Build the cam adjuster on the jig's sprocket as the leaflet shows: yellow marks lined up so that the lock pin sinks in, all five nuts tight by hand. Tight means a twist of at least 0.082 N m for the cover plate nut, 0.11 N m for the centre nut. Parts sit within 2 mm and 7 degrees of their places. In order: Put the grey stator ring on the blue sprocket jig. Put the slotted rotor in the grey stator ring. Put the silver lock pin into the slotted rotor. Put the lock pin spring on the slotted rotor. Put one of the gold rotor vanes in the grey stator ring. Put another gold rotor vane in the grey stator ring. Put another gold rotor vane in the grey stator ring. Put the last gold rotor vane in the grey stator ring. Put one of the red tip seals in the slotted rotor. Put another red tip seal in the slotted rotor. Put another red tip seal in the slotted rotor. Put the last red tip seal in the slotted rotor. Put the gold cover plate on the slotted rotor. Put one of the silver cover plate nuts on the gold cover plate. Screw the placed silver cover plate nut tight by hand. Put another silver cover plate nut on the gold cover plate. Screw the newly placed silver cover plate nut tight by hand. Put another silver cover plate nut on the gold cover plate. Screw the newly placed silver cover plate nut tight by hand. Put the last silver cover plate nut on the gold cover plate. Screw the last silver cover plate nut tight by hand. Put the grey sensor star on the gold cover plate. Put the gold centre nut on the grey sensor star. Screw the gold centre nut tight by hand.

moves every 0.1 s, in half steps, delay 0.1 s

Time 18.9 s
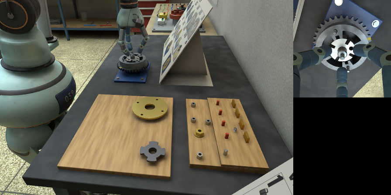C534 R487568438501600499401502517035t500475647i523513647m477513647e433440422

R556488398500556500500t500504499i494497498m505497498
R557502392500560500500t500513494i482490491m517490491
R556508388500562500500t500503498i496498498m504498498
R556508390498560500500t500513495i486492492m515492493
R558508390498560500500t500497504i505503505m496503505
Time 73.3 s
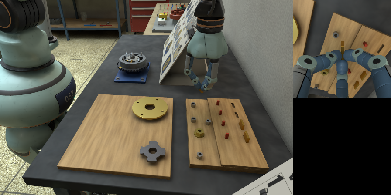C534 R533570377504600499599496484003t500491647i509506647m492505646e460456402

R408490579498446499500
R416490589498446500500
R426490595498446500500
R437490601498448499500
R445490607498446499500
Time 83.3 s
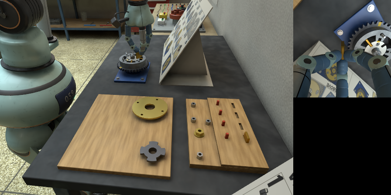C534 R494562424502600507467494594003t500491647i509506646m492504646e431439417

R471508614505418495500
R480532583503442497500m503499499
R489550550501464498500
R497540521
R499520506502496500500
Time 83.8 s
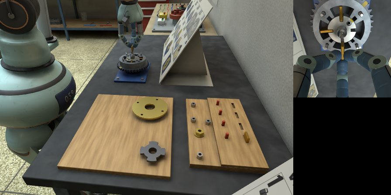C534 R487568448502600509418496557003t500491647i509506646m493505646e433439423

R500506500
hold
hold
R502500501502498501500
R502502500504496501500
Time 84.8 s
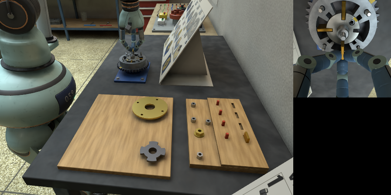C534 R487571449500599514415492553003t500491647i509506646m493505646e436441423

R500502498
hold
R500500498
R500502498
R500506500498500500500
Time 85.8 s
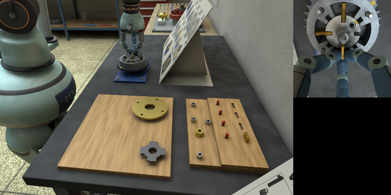C534 R487574450499600504416497554003t500491647i509506646m493505646e440442426

hold
Rt500503499i496498498m502499499
Rt500501500i499499500m501500500
Rt500499500i501501500m499501500
Rt500497500i503501500m497502500
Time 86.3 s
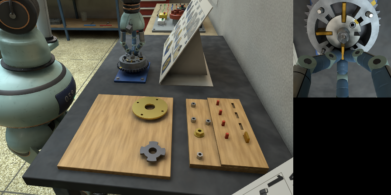C534 R487574450499600504416497553003t500491647i509506646m492505646e440442426

Rt500496500i504502500m496502500
hold
Rt500497500i501500500m497501500
hold
R500496498t500498500i501500500m498501500
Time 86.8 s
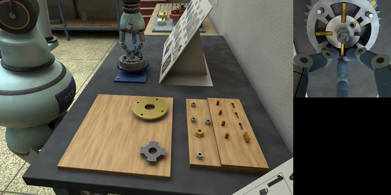C534 R487574450499600504416497553013t500486647i513508647m488507646e440442426

R501474496500504500500
R505452486500512500500
R517458451500536500500
R529478415499560502500
R539496394497574505500
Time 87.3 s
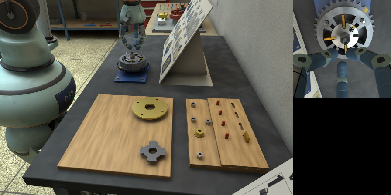C534 R489567442500600505427497569015t500484647i514508647m487508646e434440423

R542504391497580503500
R547508393497582503500
R553508391497584503500
R560508396497584503500
R565510399494586501500
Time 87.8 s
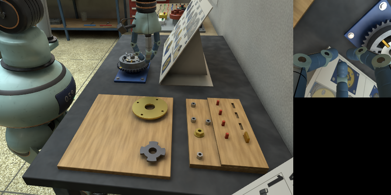C534 R504568411499600504501496600015t500484647i514508647m487508646e443444414

R567510400495584503500
R569510402496582501500
R572510403496584501500
R573508407496584501500
R573508407496582501500
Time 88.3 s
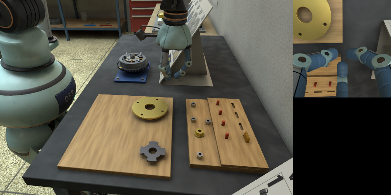C534 R520570387499600503566499575015t500484647i514508647m487508646e455451406

R574510405496584501500
R575510407496584501500
R575508408496582499500
R576508410496582499500
R575510408498582499500
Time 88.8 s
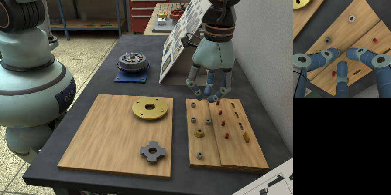C534 R541572361499600501600501507015t500484647i514508647m487508646e469467393

R577512406498584499500
R573514415498576499500
R554528434498560499500
R534540461498536499500
R518534481498518499500
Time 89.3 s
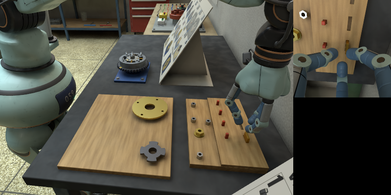C534 R558577340499600501583501444015t500484647i514508647m487508646e482496380

R507518494
hold
hold
hold
R498508500500502500500
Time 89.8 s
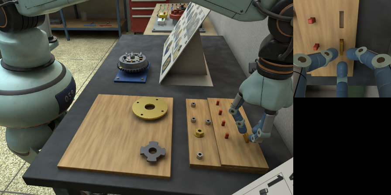C534 R559580339500600500580500440015t500484647i514508647m487508646e483503378

R498514500
R500516498500502500500
R500516500t500506500i496497500m504498500
R500510500
Rt500506500i495497500m504497500
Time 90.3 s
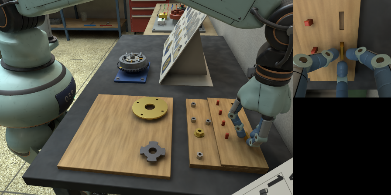C534 R559584339500600500579500439011t500487647i512507647m488507647e483504378

Rt500506500i495497500m504497500
Rt500501499i499499499m504497500
Rt500503498i496498498m503498498
R500500500t500504497i494496496m504498497
R500488500t500505498
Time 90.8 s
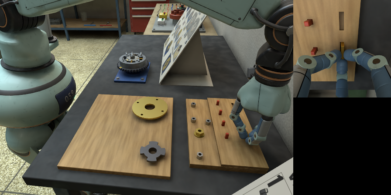C534 R559584339500600500579500439004t500491647i510506647m492505647e484504378

R498472500i495496497
R491454506500504500500
R479444517500508500500
R454454540500520502500
R426470561500530502500
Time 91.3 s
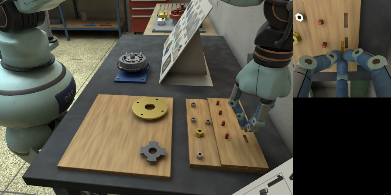C534 R554573343500600500575500433003t500491647i509506647m492505646e479489381

R408482573499538502500
R399488579499540504500
R396492584501542506500
R400492583501542504500
R404492588501542504500
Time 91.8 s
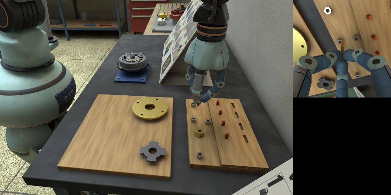C534 R531570362498600500549501413003t500491647i509506647m492505646e466465392

R406492592499542506500
R411492595499544506500
R418492597499542504500
R423492600501542504500
R426492604501542504500i496495497m502499499
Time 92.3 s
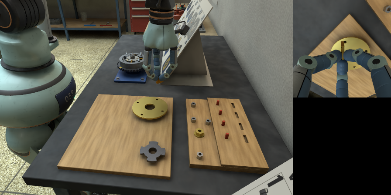C534 R505568390496600500507500400003t500491647i509506647m492505646e446446408

R431492609499542506500
R436492614499542506500
R441492617499544504500
R445492616499542504500
R447492615499542504500
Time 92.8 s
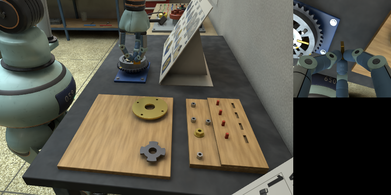C534 R489566417494600500471499404003t500491647i509505647m492505646e435440416

R448496613499540504500
R456512594499534504500
R470532567499524502500
R486532536500514502500
R495520514
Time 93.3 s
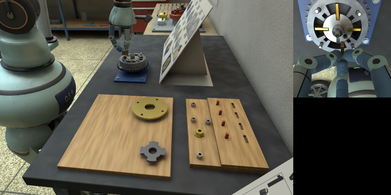C534 R477569440492600500445496417003t500491647i509505647m492505646e430439421

hold
R500502500
hold
hold
R502502501496498501500
R503504503492498502500
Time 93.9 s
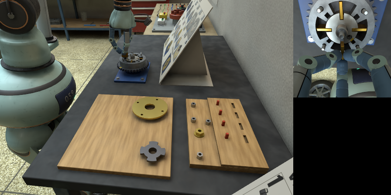C534 R477571441491600501444496417003t500491647i509505647m492505646e433439422

R501506504494500501500
R500506502
hold
R502502500
R502502500
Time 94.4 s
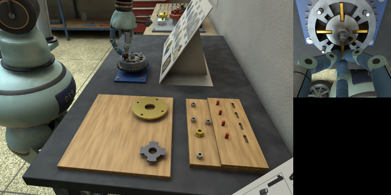C534 R477572442491600498444493417003t500491647i509505647m492505646e435440424

R502502500
R502502500
R500506500498500499500
R496512499498500490500
R494514499498500482500
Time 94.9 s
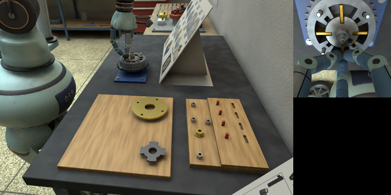C534 R478573441491600497444492417003t500491647i509505647m492505646e436441424

R494508501501500485500
R498502500501500494500
hold
Rm501499500
Rt500503498i497497498
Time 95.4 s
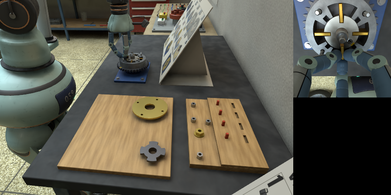C534 R477575441500600496444497417003t500491647i509505647m492505646e433440424

Rt500501500i499499500m501500500
Rt500499500i501500500m499501500
Rt500497500i503501500m497502500
Rt500495500i504502500m496502500
Rm497501500
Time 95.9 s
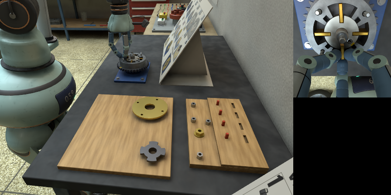C534 R477574441500600496444497417006t500490647i511506647m491506647e433440424

Rt500497500i501501500
hold
R500496500t500498499i501500499m498501500
R501474496500498500500
R506454482t500499500
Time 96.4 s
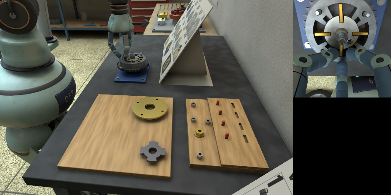C534 R477574441500600496444497417013t500485647i513508647m488507647e433440424

R516460447500494500500
R528480411502488501500
R536496391502486501500
R538506382500486500500
R541510384500486500500
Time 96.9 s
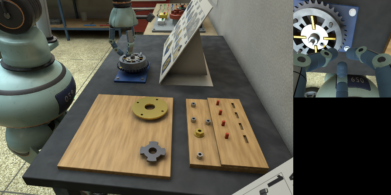C534 R483567425500600498450498413016t500484647i514508646m486508647e427438418

R548510388500484500500
R557512394500484500500
R569512402498484500500
R585512414498484500500
R598512426500482498500
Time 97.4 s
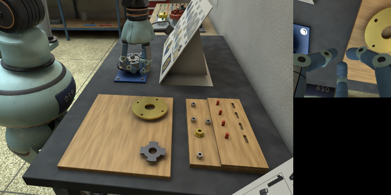C534 R497569395499600499463499407016t500484647i514508646m486508647e440443410

R609512440500484498500
R615512455500484498500
R620512468500484500500
R624512475500484500500
R621514480500486498500
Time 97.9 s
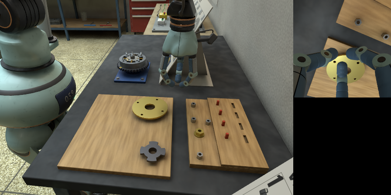C534 R526572381499600500478499403016t500484647i514508646m486508647e461456402

R613518482501488498500
R585530486501490498500
R555540489500492498500
R528534496
R508518500
